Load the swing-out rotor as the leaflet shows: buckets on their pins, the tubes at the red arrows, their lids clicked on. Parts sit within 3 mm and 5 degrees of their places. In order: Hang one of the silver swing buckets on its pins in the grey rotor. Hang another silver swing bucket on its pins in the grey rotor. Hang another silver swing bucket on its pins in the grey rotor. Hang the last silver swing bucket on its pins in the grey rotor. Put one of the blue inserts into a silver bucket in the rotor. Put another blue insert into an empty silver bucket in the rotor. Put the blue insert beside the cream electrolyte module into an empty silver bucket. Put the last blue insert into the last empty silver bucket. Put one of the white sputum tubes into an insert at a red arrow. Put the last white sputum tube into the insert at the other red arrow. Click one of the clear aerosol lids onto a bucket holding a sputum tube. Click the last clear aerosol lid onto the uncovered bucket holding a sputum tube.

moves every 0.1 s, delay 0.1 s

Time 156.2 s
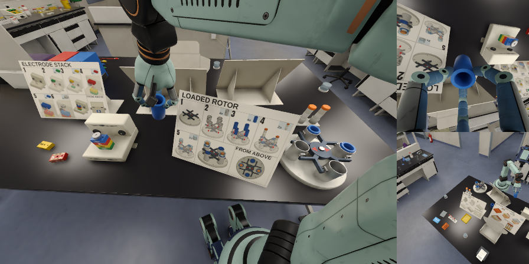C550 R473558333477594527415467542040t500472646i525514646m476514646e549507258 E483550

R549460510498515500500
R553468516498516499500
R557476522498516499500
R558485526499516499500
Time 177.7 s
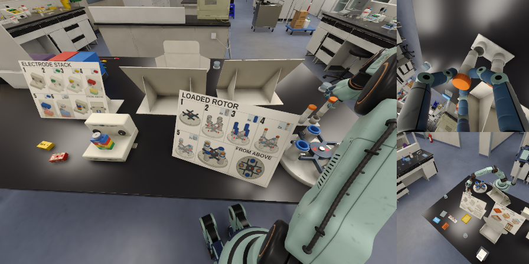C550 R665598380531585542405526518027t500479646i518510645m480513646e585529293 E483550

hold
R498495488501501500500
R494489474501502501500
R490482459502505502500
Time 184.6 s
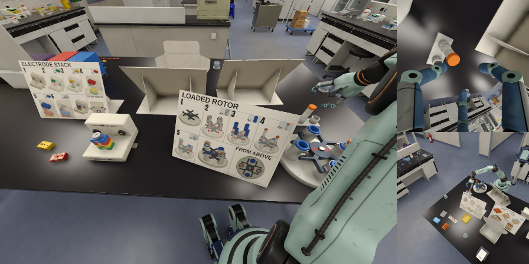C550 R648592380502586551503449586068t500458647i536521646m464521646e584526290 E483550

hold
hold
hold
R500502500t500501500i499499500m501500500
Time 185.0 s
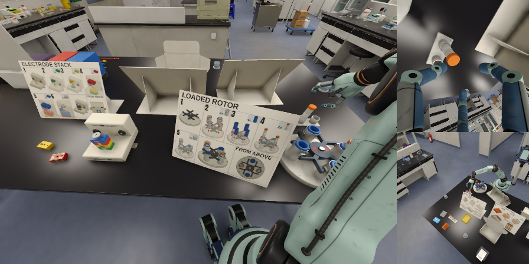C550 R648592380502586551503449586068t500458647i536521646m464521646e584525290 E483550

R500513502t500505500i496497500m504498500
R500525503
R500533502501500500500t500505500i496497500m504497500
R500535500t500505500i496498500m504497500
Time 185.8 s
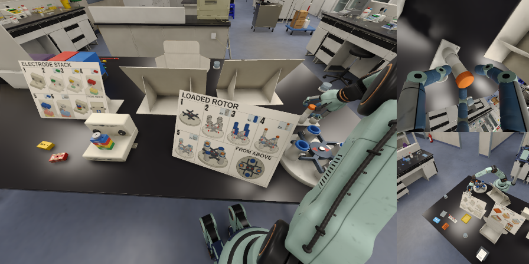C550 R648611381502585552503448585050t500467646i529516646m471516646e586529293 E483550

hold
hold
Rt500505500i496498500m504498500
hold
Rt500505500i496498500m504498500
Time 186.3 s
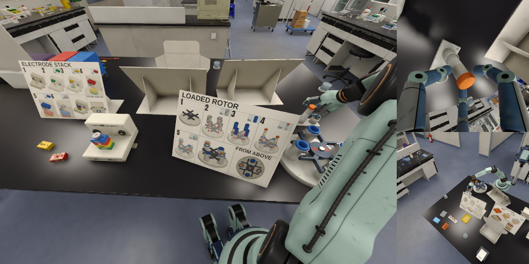C550 R648611381502585552503448585046t500469647i527516646m473516646e586529293 E483550

Rt500505500i496498500m504498500
Rt500505500i496498500m504498500
Rt500505500i496498500m504498500
Rt500505500i496498500m504498500
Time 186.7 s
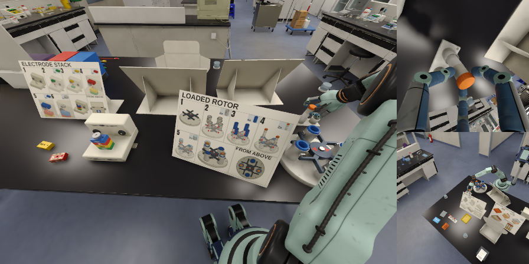C550 R648611381502585552503448585035t500475647i523513646m477513646e586529293 E483550

Rt500501500i500499500m504497500
Rt500504498i495497498m505497498
Rt500510495i487492494m512493494
Rt500516492i480488489m518489489
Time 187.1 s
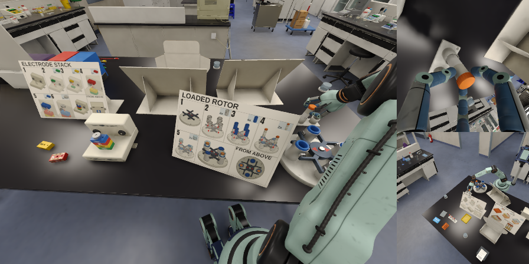C550 R648611381502585552503448585032t500477647i522513647m479512647e586529293 E483550

Rt500516493i479488489m519489490
R500497500
R500486500i480489490
R500475501
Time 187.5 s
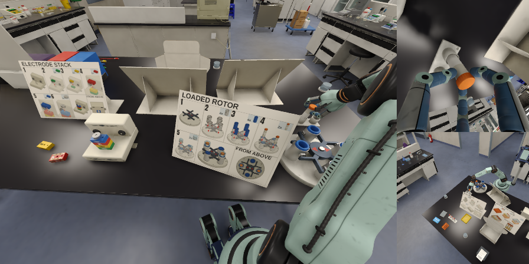C550 R648610381502585552503448585029t500478646i520512646m480511646e586529293 E483550

R500473500
R501476500
R501484500
Ri481488490m519492491
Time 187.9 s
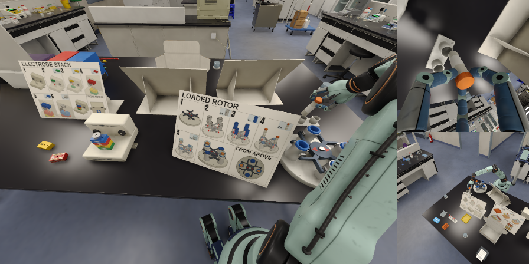C550 R648598381502585552503448585027t500480646i520512646m480510646e585527291 E483550

hold
hold
R498487498499499499500
R495473494497498497500
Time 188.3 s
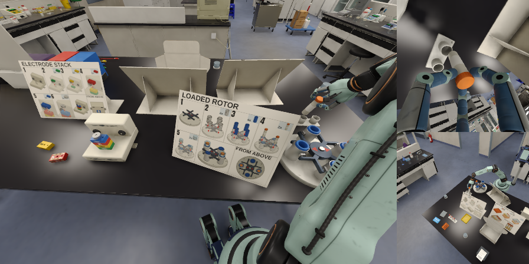C550 R648598381502585552503448585027t500480646i520512646m481510646e585527291 E483550

R485463481495496494500
R475460468494495490500m519493491
R467465458494495486500
R462472453494493485500
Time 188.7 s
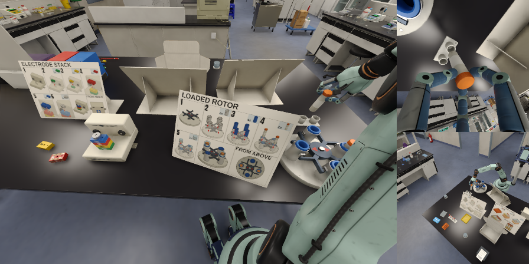C550 R641582370510588546492454589027t500480646i520511646m481511646e575519283 E483550

R461478449493491490500
R461481447492489497500
R462485448489487507500t500513494i480489489
R463490449486487514500
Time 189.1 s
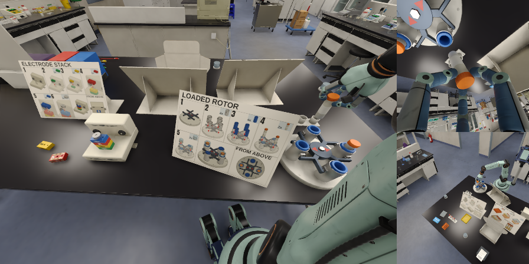C550 R624572348513591540474465590027t500480646i521511646m481511646e554509265 E483550

R465502452486488516500
R468513457488489514500
R480521472492492510500
R491523488495496505500
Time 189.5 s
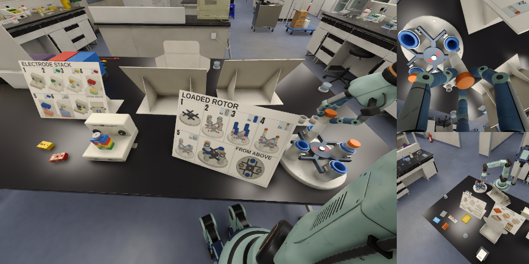C550 R609575328489597523465474590027t500480646i520512646m481511646e548508259 E483550

R498516497
hold
Ri479489489m519494490
hold
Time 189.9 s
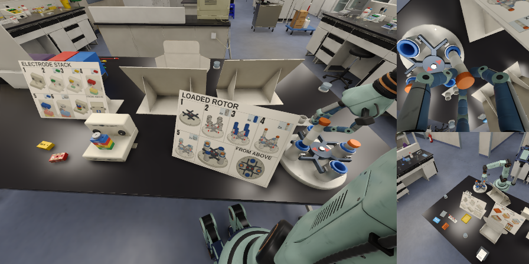C550 R607580326486597520464476590027t500480646i520512646m481511646e549508260 E483550

R500501500
R499504501498500501500
R499507502497500501500
R500508503
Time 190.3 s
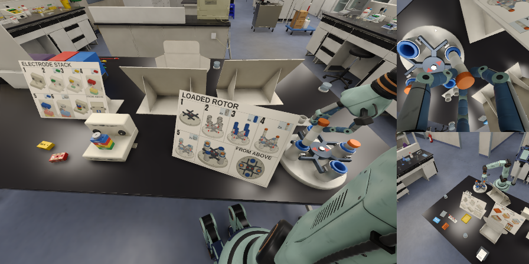C550 R607581326485597518464478590027t500480645i521512646m481511645e549508260 E483550

R500507502
R500505501
R500502502
R500501504
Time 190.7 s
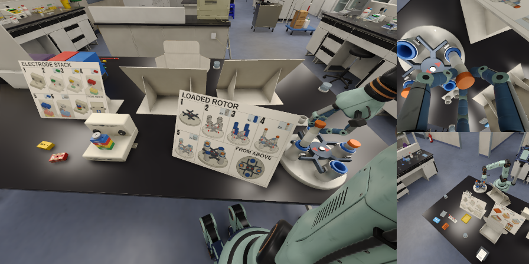C550 R607584327485597517464478591027t500480645i521512646m481511645e551508261 E483550

R500502503
R500505498503500500500
R500509494506500500500i479490489m519494491
R500513490509500500500
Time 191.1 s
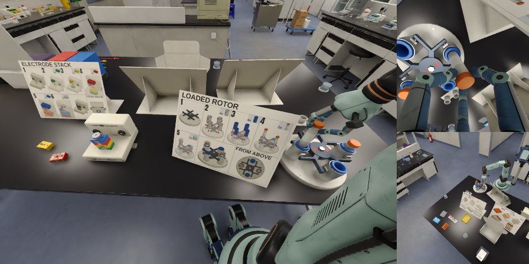C550 R607586327485597520464475590027t500480645i521512646m481511645e551508261 E483550

R499518489510500499500
R499522490508500499500
R499524493506500500500
R500524497
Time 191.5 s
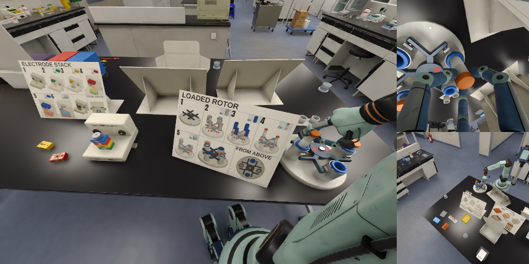C550 R607594324486593533463464586027t500480645i521512646m481511645e547508258 E483550

R500522499
R500517500
R500511500
R500505499
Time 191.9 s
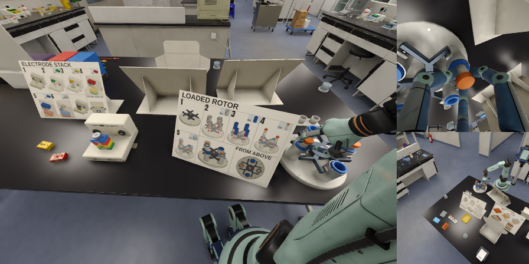C550 R607603323485593534463463585027t500480645i521512646m481511645e549508260 E483550

hold
R500500500
hold
Rt501509496i483493492m514495494
Rt500503499i494497498m505498498
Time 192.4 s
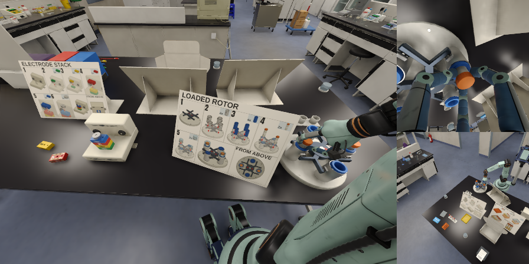C550 R607604323485593534463463585027t500480645i521512646m481511645e550508260 E483550

Rt500499500i501500500m499500500
Rt500497500i503501500m498501500
Rt500495500i504502500m496502500
Rt500480501i514508500m485509501
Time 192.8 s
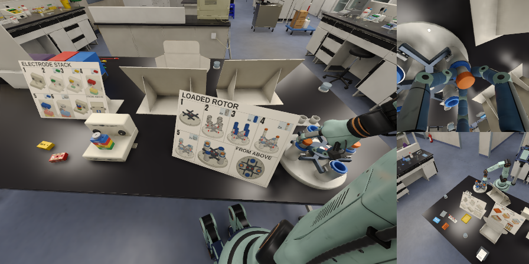C550 R607604323486593534463463585031t500479646i523513646m479512646e550508260 E483550

Rt500465500i522513500m476514501
Rt500462499i518511500m480511501
Rt500482499
Rt500500501
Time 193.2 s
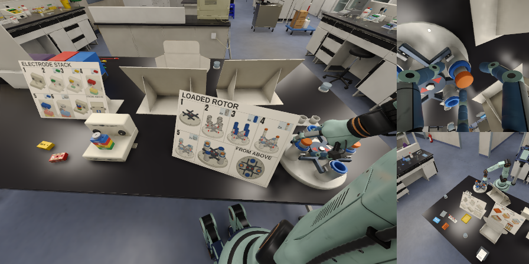C550 R607604323486593534463463585081t500447646i541523647m460523647e550508260 E483550

Rt500507502
hold
R500498500
R500489500t500501500
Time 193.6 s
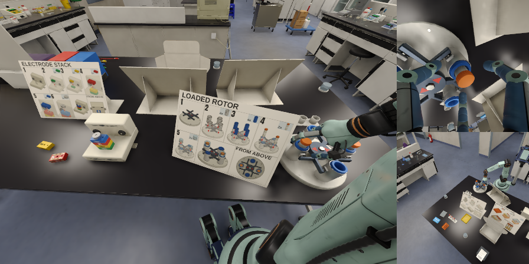C550 R607604323485593534463463585087t500448647i544526646m456525647e550508260 E483550

R502479502500500498500
R511474510501498491500
R521474519502495484500
R527480525503493476500
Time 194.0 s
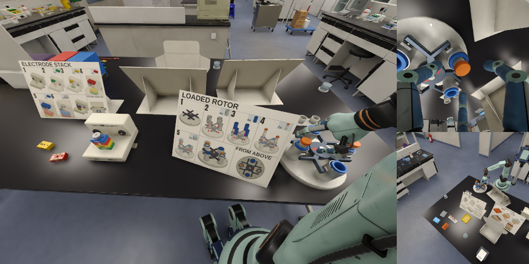C550 R609596325491593534460465585086t500448647i544526646m456525647e547508259 E483550

R530486527503493471500
R524490523502494476500
R517493517502496485500
R510497509501499493500
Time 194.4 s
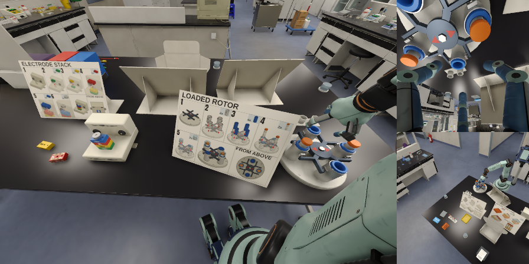C550 R622589336521590538442480579086t500448647i544526646m456525647e546507257 E483550

R503499502
hold
hold
hold
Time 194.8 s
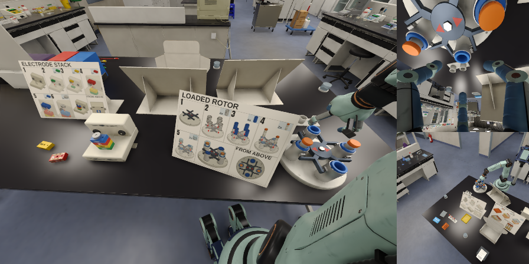C550 R624588338526589539440483578086t500448647i544526646m456525647e547507258 E483550

hold
hold
hold
hold
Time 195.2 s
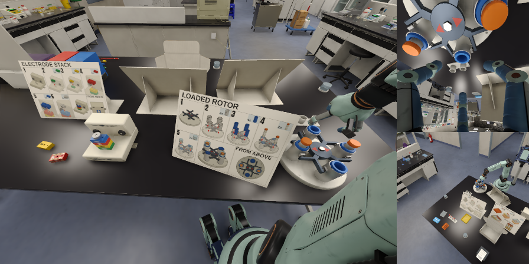C550 R624588338526589539440483578086t500448647i544526646m456525647e547507258 E483550

B497498502
B493496505
B489494508
B485491511
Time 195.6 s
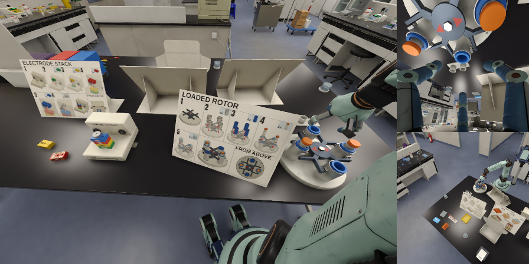C550 R624588338526589539440483578086t500448647i544526646m456525647e547507257 E483550

B482488513
B478486516
B474484519
B471482521
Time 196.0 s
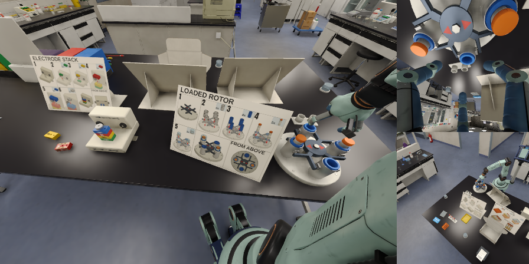C550 R624588338526589539440483578086t500448647i544526646m456525647e547507257 E483550

B468480523
B464478526
B461475529
B459473531
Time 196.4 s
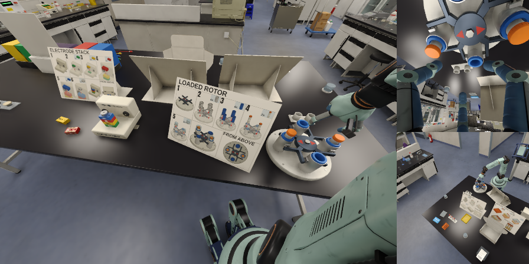C550 R624588338526589539440484578086t500448647i544526646m456525647e547507257 E483550

B456471533
B452469536
B449468538
B448466539
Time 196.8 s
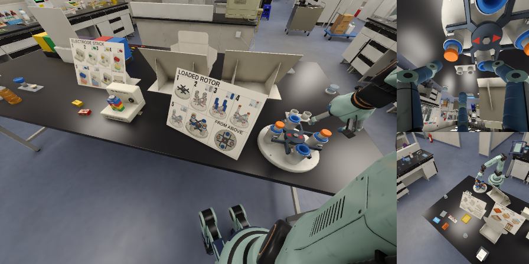C550 R624588338526589539440484578086t500448647i544526646m456525647e547507258 E483550

B446465540
B445464540
B442463543
B441461544
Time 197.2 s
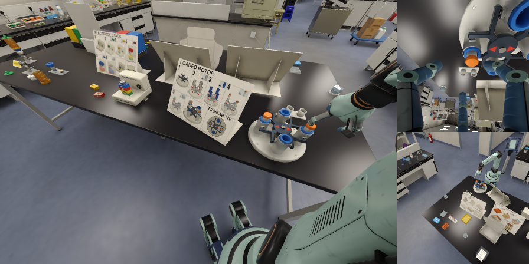C550 R624588338526589539440483578086t500448647i544526646m456525647e547507258 E483550

B441461544
B439460546
B440460545
B440460545
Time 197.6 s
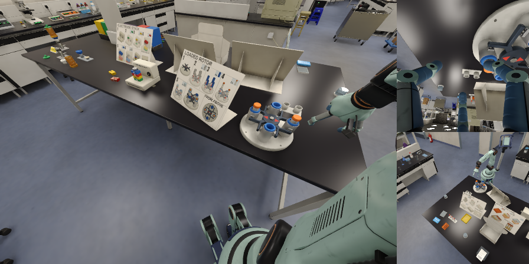C550 R624588338526589539440483578086t500448647i544526646m456525647e547507258 E483550

B439460545
B439460545
B438460546
B439460546
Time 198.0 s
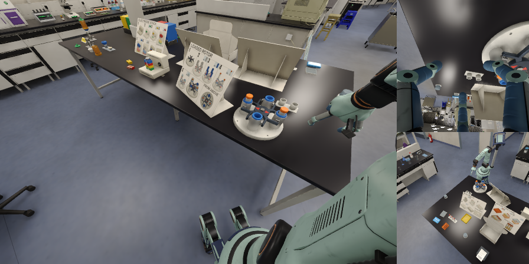C550 R624588338526589539440483578086t500448647i544526646m456525647e547507258 E483550

B440460545
B441461544
B442463543
B445464541
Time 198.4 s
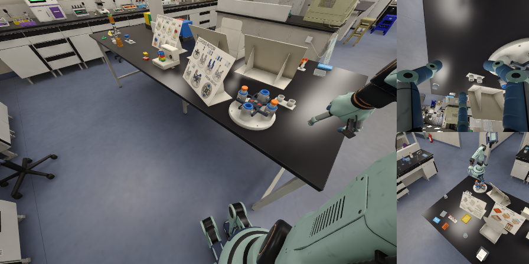C550 R624588338526589539440483578086t500448647i544526646m456525647e547507258 E483550

B447465540
B448466539
B450468537
B452470535
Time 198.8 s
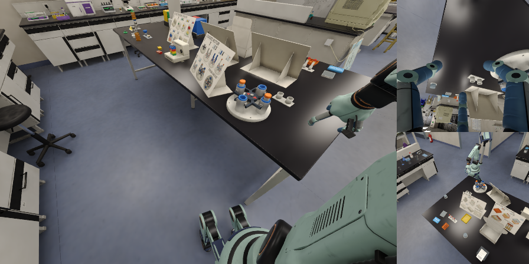C550 R624588338526589539440483578086t500448647i544526646m456525647e546508258 E483550

B455472533
B458473531
B461474529
B465477526
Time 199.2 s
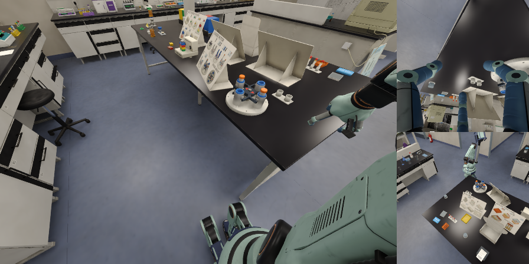C550 R624588338526589539440483578086t500448647i544526646m456525647e547507258 E483550

B467480524
B471482522
B475484519
B478487516
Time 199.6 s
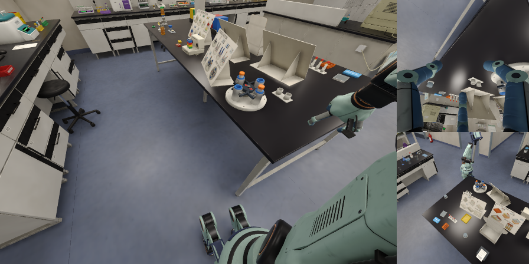C550 R624588338526588539440483578086t500448647i544526646m456525647e547507258 E483550

B482489513
B485491511
B489493508
B493496505
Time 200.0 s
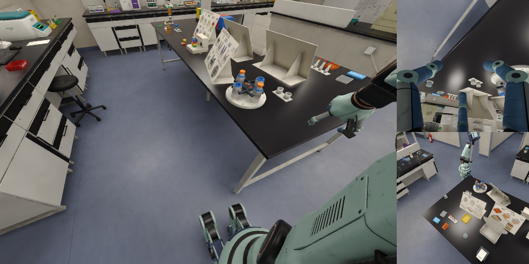C550 R624588338526589539440483578086t500448647i544526646m456525647e546507258 E483550

hold
B499498500
B498494500
B497490500
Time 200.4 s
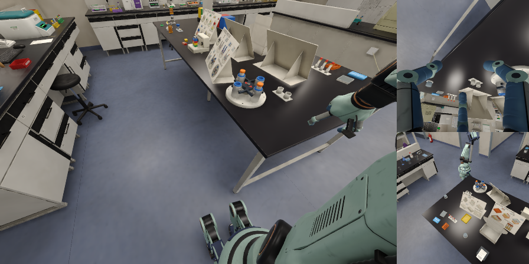C550 R624588338526589539440483578086t500448647i544526646m456525647e547507258 E483550

B495485500
B493481499
B492478499
B492474499
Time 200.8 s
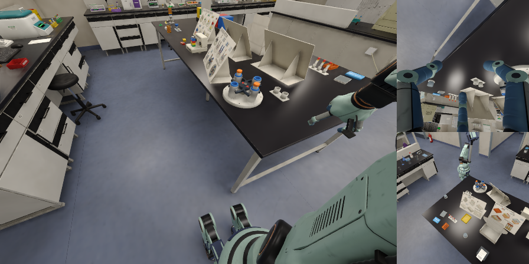C550 R624588338526589539440483578086t500448647i544526646m456525647e547507258 E483550

B491471499
B490468499
B489467499
B489465499
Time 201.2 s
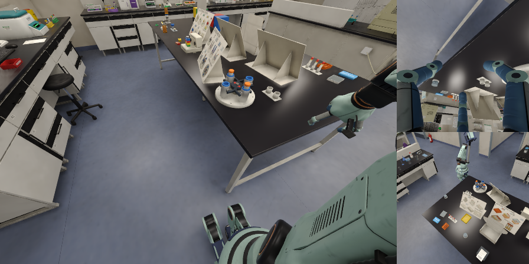C550 R624588338526589539440483578086t500448647i544526646m456525647e547507258 E483550

B488464499
B488464499
B488463499
B488463499
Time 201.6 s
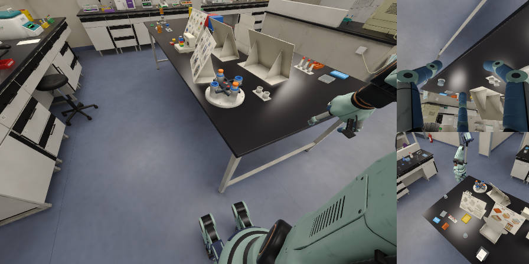C550 R624588338526589539440483578086t500448647i544526646m456525647e546507258 E483550

B489464499
B489466499
B490468499
B490470499
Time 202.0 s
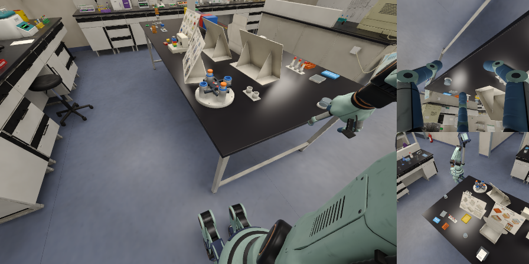C550 R624588338526589539440483578086t500448647i544526646m456525647e546507258 E483550

B491474499
B492476500
B494480500
B495484499
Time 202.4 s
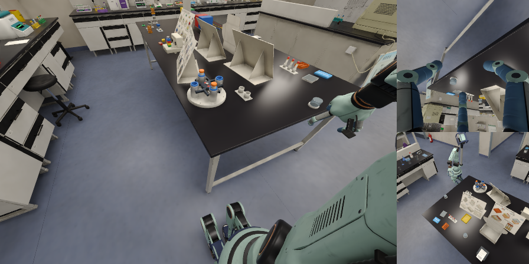C550 R624588338526589539440483578086t500448647i544526646m456525647e547507258 E483550

B496488499
B497492500
hold
hold
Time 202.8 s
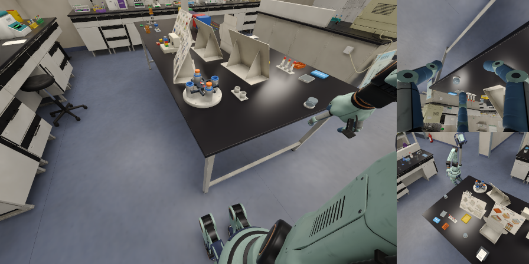C550 R624588338526589539440483578086t500448647i544526646m456525647e546507258 E483550

hold
hold
hold
hold
